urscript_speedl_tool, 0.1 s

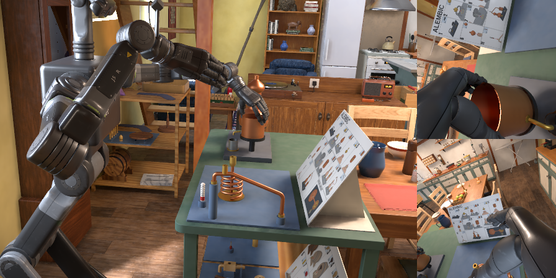R -8 164 1126, 27 52 81, 95 1 -32, 96, tips 15 -12 123, 21 106 124, 4 106 125, -13 107 122, -28 104 102. L 198 443 1733, 25 94 24, -68 0 73, 96, tips 14 11 123, 21 -102 126, 4 -99 126, -13 -97 122, -28 -96 106. Base. Camera 609, 1 30 96, 100 -3 0

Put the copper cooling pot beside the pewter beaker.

speedl(in_tool([0.000, 0.000, 0.000, 0.00, 0.00, 0.00]), a=5) # right
rq_move(0) # right
set_thumb([0.000, 0.000, 0.000]) # right
set_index([0.000, 0.000, 0.000]) # right
set_middle([0.000, 0.000, 0.000]) # right
set_ring([0.000, 0.000, 0.000]) # right
set_little([0.000, 0.000, 0.000]) # right
speedl(in_tool([-0.004, 0.001, -0.011, 0.00, 0.00, 0.00]), a=5) # left
rq_move(0) # left
set_thumb([0.000, 0.000, 0.000]) # left
set_index([0.000, -0.013, -0.006]) # left
set_middle([-0.001, -0.019, 0.000]) # left
set_ring([0.000, 0.000, 0.000]) # left
set_little([0.000, 0.000, 0.000]) # left
set_base([0.000, 0.000, 0.00])
